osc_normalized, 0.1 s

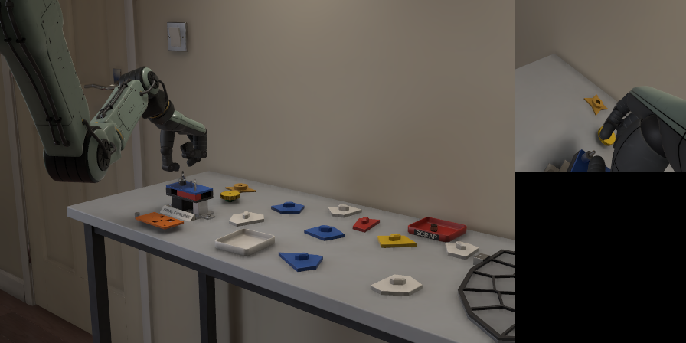R 661 313 98, 7 0 -100, 100 1 7, 15, tips 22 31 129, 24 78 130, 8 52 84, -14 49 74. Camera -401 -961 499, 70 68 -24, 69 -72 -1

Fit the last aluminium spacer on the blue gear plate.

[-0.031, 0.002, 0.065, 0.000, 0.000, 0.000, 0.79, 0.000, 0.008, 0.004, 0.000, 0.000, 0.000, 0.000, -0.003, 0.009, 0.000, 0.000, 0.000]
